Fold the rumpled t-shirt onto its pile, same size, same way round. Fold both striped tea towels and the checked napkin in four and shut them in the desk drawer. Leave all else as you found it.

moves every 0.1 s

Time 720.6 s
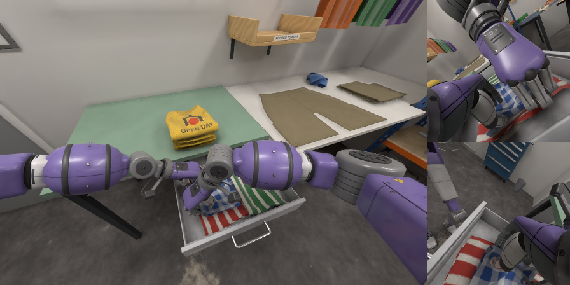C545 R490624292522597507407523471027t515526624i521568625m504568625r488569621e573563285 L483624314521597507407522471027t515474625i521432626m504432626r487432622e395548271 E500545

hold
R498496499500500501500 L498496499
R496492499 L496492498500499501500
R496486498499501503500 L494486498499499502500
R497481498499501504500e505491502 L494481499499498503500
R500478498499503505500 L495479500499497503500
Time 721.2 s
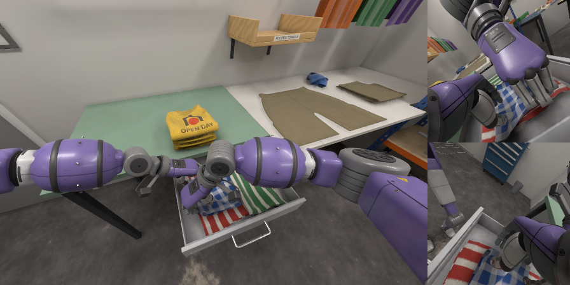C545 R489620291519598506406520471027t515526624i521568625m504568625r488569621e574562285 L482620313519598506407520469027t515474625i521432626m504432626r487432622e393543270 E500545

R503478498498504505500 L497478501499497503500
R505479497498504505500 L496478500498496504500e498483500
R506479497498505506500 L496478500498495504500e497482499
R506480497499508506500 L494479500499494503500
R508482496500511505500 L493480500499493502500
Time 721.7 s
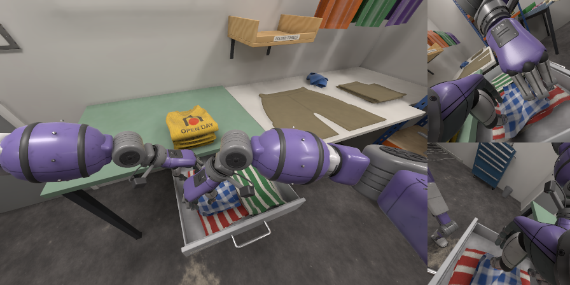C545 R491608290509600502403510479027t515526624i521568625m504568625r488569621e582559283 L479608313513599505409514462027t515474625i521432626m504432626r487432622e391535269 E500545

R509482496500513505500 L491480499499492501500
R511483497500513505500 L490481498499493501500
R512485498500513504500 L489481498499493501500
R513485498500512504500 L488482498500492501500
R515486498500511505500 L487483497500492501500
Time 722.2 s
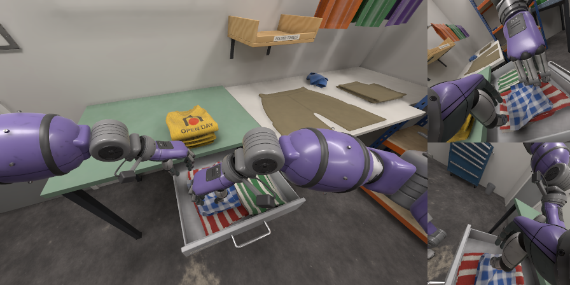C545 R496599288500600501400500504027t515526624i521568625m504568625r488569621e593556276 L473597313510599506415511448027t515474625i521432626m504432626r487432622e385531262 E500545

R516487498500511505500 L486483497499493501500
R516489498500512504500 L485484497499493501500
R516490499500511504500 L485486497499493501500
R514492499499509503500 L487489497499495501500
R510494499500506502500 L491492498500497501500
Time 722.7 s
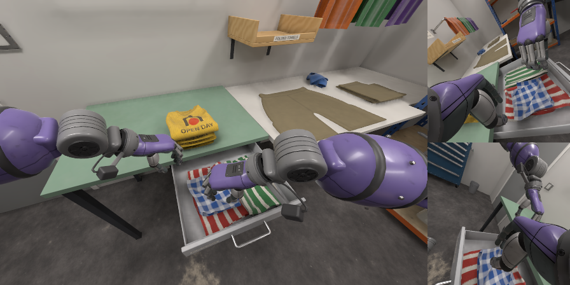C545 R504592287493600502403492524027t515526624i521568625m504568625r488569621e604554267 L465589311507600506422509438027t515474625i521432626m504432626r487432622e381529254 E500545

R505498499500503501500 L495496499500498500500
R502500500
hold
hold
R503498502500501500500 L505502502t500504500i500496500m500496500r500496500
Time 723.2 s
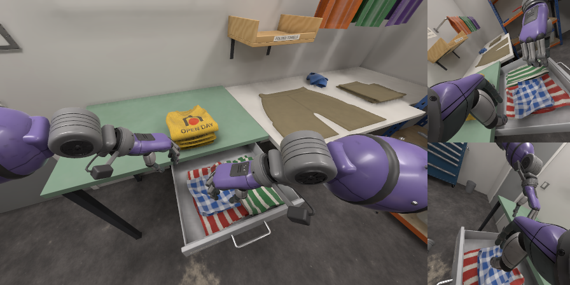C545 R506592287492600502404492526027t515526624i521568625m504568625r488569621e606553265 L464588311507600506423509436027t515474625i521432626m504432626r487432622e380529253 E500545

R507495503 L510503505499501501500
R512493505500502500500 L516505508e512497521
R516492507500503500500 L519506510500501501500e515498524
R517491508500503500500 L521508511500502501500e516499525
R518490509500503500500 L522509510499502501500
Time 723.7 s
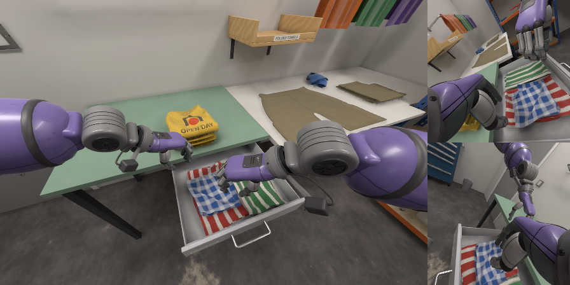C545 R512588290492600503405491530027t515526624i521568625m504568625r488569621e610549261 L472591315506600504422507438035t515478625i521428626m504428626r487428622e386528263 E500545

R518490509500503500500 L521509510499502501500
R519490509500503500500 L521510510
R520490510500503500500 L519510510500502501500
R521490510500503500500 L519511509499502501500
R521490510500503500500 L518512509499502501500
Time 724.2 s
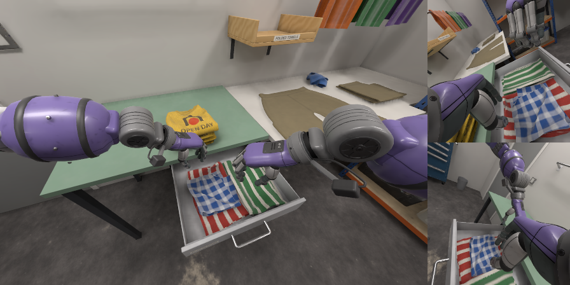C545 R522583295492600503407491535027t515526624i521568625m504568625r488569621e616544254 L483596320504600502420504441035t515478625i521428626m504428626r487428622e396530274 E500545

R520490510500503500500 L516512508500502501500
R520491511 L514513507501501501500
R520491511500502500500 L514513507502501501500
R520491513 L514514506502501502500
R519491513500501500500e504491494 L513514506502501502500e515506510
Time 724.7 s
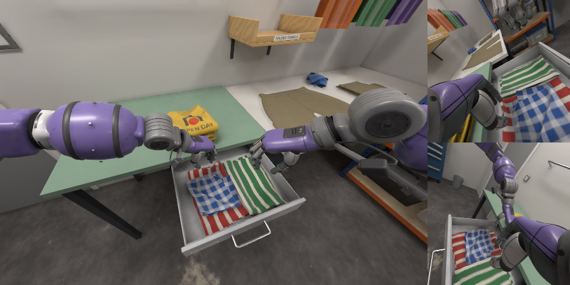C545 R534577302492600504408491539027t515526624i521568625m504568625r488569621e619540248 L491604324501600504418503443035t515478625i521428626m504428626r487428622e404534281 E500545

R518491514500501500500 L511515505502500501500e514507509
R518491514500502500500 L510516505503501501500
R518492515 L510517504502501502500
R518492516500501499500 L509517504502501502500
R517493516500501499500 L508516504
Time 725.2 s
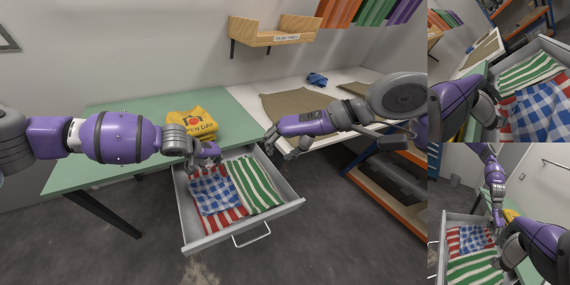C545 R544573310492600504409491541027t515526624i521568625m504568625r488569621e620537246 L496613327498600507417503444035t515478625i521428626m504428626r487428622e410539285 E500545

R516493515500502500500 L507516503502501501500
R513494512 L505513502502500501500
R510495509 L503510501502500501500
R505498505 L501505501
hold
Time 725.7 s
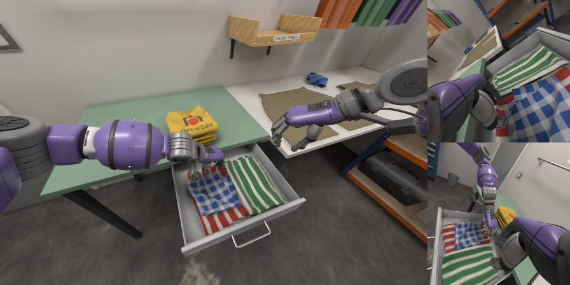C545 R549571314492600504410491542027t515526624i521568625m504568625r488569621e620537247 L498618328497599510417503445035t515478625i521428626m504428626r487428622e414544286 E500545

R500500500 L500500500
hold
Lt500502500i500499500m500499500r500498500
L500502500499498500500i500498500m500498500
L499505499499495499500
L499509498499491499500
L499511497499488499500
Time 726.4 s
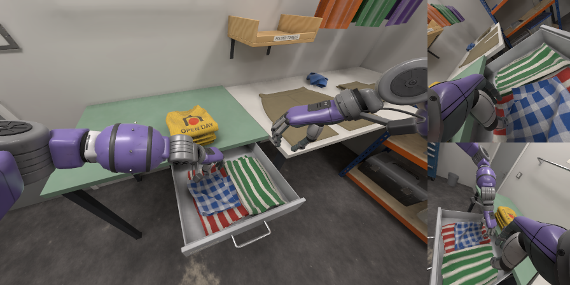C545 R549570314492600504410491542027t515526624i521568625m504568625r488569621e620537247 L498620327497600509421503439039t515480625i521426626m504426626r487426622e413547286 E500545

L500513498499487498500
L500512499499489498500
L500513499e504510499
L500513499500498500500
L500513500
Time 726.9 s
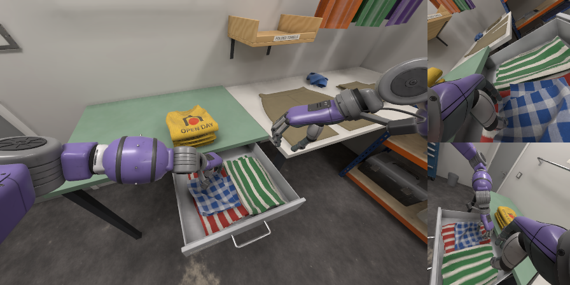C545 R549570314492600504410491542027t515526624i521568625m504568625r488569621e620537247 L498627326498600507431503427039t515480625i521426626m504426626r487426622e415554284 E500545

L500512500
L500510500
L500508500
hold
hold
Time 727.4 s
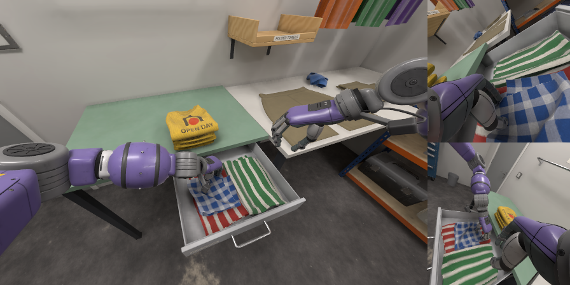C545 R549570314492600504410491542027t515526624i521568625m504568625r488569621e620537247 L498631326498600507431503427039t515480625i521426626m504426626r487426622e416557283 E500545

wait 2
L499500499t500494500i500506500m500506500r500506500
L499500498
L498500498t500494500i500507500m500506500r500506500
L498500498t500495500i500507500m500506500r500506500
L498500498t500496500i500507500m500506500r500506500
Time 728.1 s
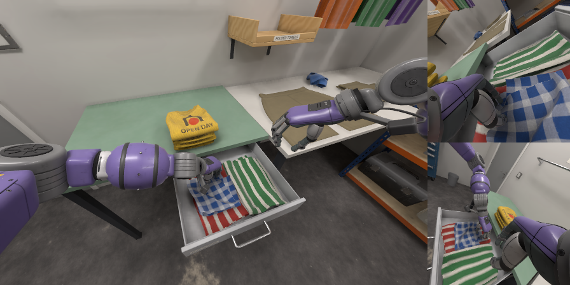C545 R549570314492600504410491542027t515526624i521568625m504568625r488569621e620537247 L497631326498600507431503427025t515473625i521434626m504433626r487433622e415557283 E500545

L498500498t500495500i500507500m500506500r500506500
L498500498t500495500i500507500m500506500r500506500
L498500498t500495500i500507500m500506500r500506500
L498501497t500495500i500508500m500506500r500506500
L498501497t500495500i500508499m500506500r500506500
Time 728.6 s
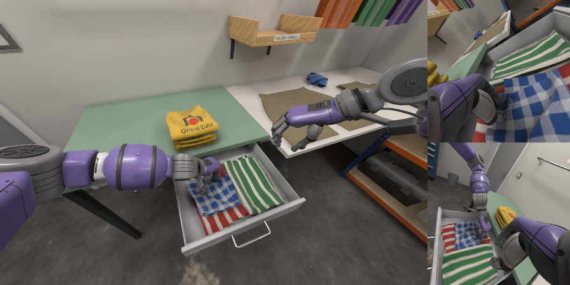C545 R549570314492600504410491542027t515526624i521568625m504568625r488569621e620537247 L496631325498600507431503427008t515467625i521444627m504443626r487443622e413557282 E500545

L498500498t500494499i500509498m500506499r500506500
L498500499t500494500i500507498m500506500r500506499
L498500499t500495500m500506500r500506499
L499500498t500495500m500505500r500505500
Lt500493499m500504499
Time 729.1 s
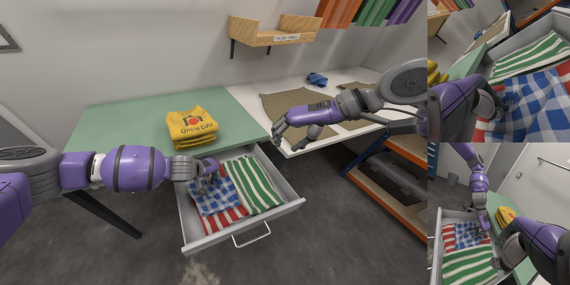C545 R549570314492600504410491542027t515526624i521568625m504568625r488569621e620537247 L495631324498600507431503427000t515461625i521451625m504451626r487451622e412557282 E500545

Lt500493499
hold
Lt501491497i499505498m500503498
Lt503478491i498513495m501507497
Lt505467482i497519490m501511494
Lt506466481i497521489
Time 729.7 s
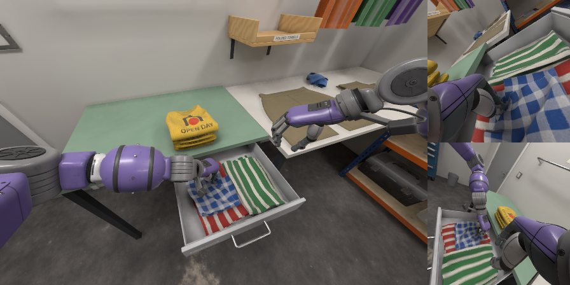C545 R549570314492600504410491542027t515526624i521568625m504568625r488569621e620537247 L495631323498600507431503427000t514455624i522450625m505453626r487453622e412557282 E500545

hold
hold
L500498500
L499495499
L499492498
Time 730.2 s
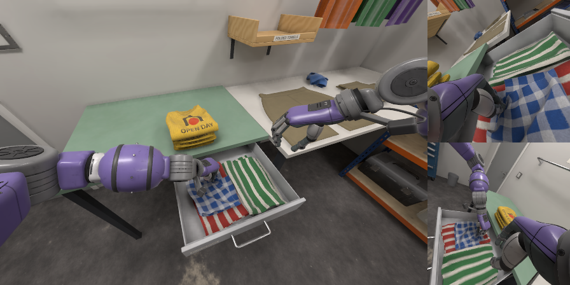C545 R549570314492600504410491542027t515526624i521568625m504568625r488569621e620537247 L495630323498600507431503427000t514453623i522450625m506453626r487453622e412556281 E500545

L499489497
L499488497
L499488497e497490502
L499488498
L499489498
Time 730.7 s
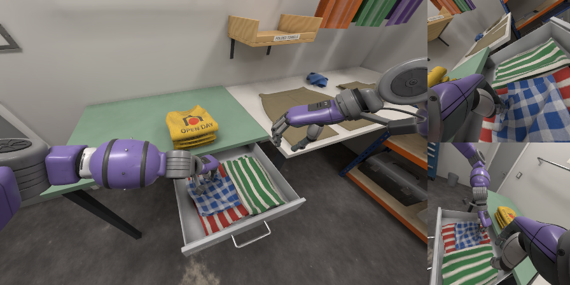C545 R549570314492600504410491542027t515526624i521568625m504568625r488569621e620537247 L495624322498600507431503427000t515453623i522450625m506453626r487453622e410553282 E500545

L499491498t501498499i499503499m498498499r500496500
L500493498
Lt501498499
Lt501495498i499506498
Lt501497498i499504498
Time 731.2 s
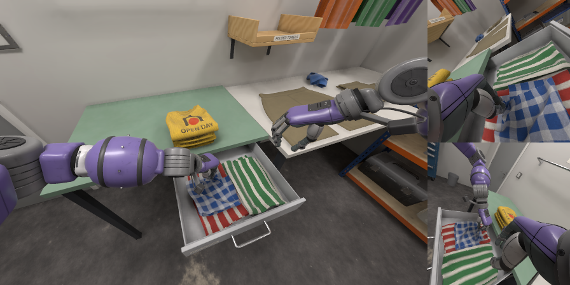C545 R549570314492600504410491542027t515526624i521568625m504568625r488569621e620537247 L495621321498600507431503427000t514455623i522448626m504451625r487449622e409551282 E500545

Lt500501500i499502499m500499501
Lt500501500
Lt500499499m500499500
Lt500500499i500501500m500498501r500499500
L499500500500501500500t500514502i501488503m499490502r499487502
L499500500500503500500t500534502i501470502m499472503r499475502
L499501501500504500500t500539501i500462499m499464501r500464500
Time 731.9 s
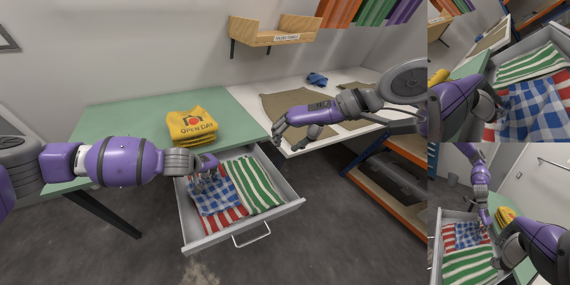C545 R549570314492600504410491542027t515526624i521568625m504568625r488569621e620537247 L495621321498600507430503429015t514468625i523436629m503440627r486437624e409551282 E500545

L499501501500505500500t500531499m501468498r501474499
L498501501499505500500
L498501501499505501500t500507499r501493498
L498502501500505501500i499499499
L499501501500506500500t501500500
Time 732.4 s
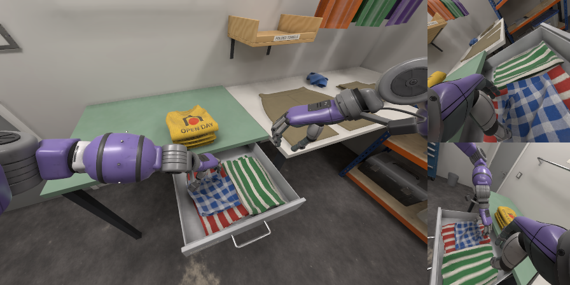C545 R549570314492600504410491542027t515526624i521568625m504568625r488569621e620537247 L494622322498600506424502435076t514499624i522408626m504408625r488410622e409549282 E500545

L498501501500506500500
L498501501499505500500r500499500
L499502501499505500500
L499501501500505500500
L498502500500505500500
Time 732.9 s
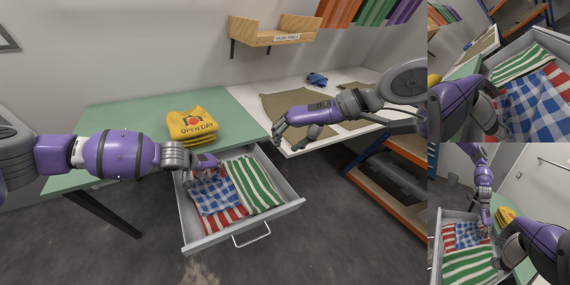C545 R549570314492600504410491542027t515526624i521568625m504568625r488569621e620537247 L493623322498600506418502443075t515499624i521408625m504408625r488408621e408546283 E500545

L498501501500505500500
L499501501499506500500
L499502501499506501500
L498501501500505501500
L498501500500505500500
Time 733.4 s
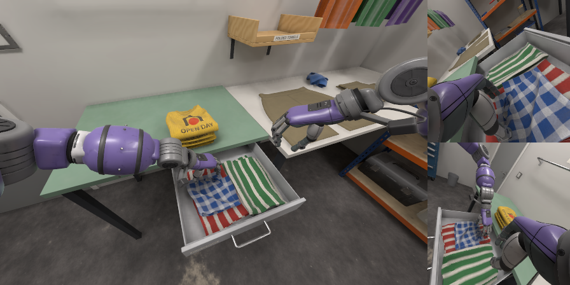C545 R549570314492600504410491542027t515526624i521568625m504568625r488569621e620537247 L492623323498600506412501452075t515499624i521408625m504408625r488408621e409543284 E500545

L498501501500505500500e504491504
L499502501500505500500
L499501501499505500500
L498501501499505500500
L498501501500505500500
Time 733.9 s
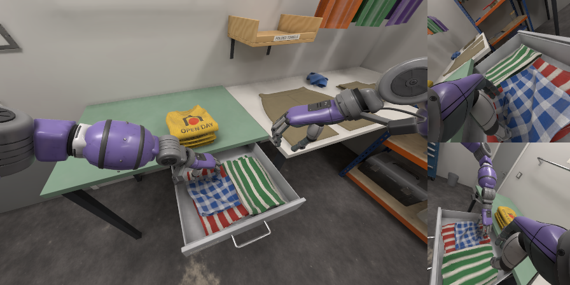C545 R549570314492600504410491542027t515526624i521568625m504568625r488569621e620537247 L491624323498600505408501460075t515499624i521408625m504408625r488408621e411538286 E500545

L499501500500505500500
L499501501500504501500
L499501501500503501500
hold
hold
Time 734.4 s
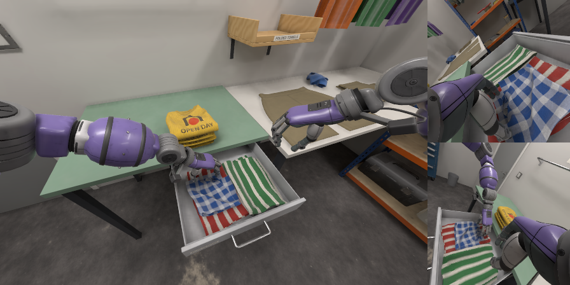C545 R549570314492600504410491542027t515526624i521568625m504568625r488569621e620537247 L491625323498600505406500467075t515499624i521408625m504408625r488408621e412537287 E500545

L500502500
L500505500
L500508500
L500509500
L500510500
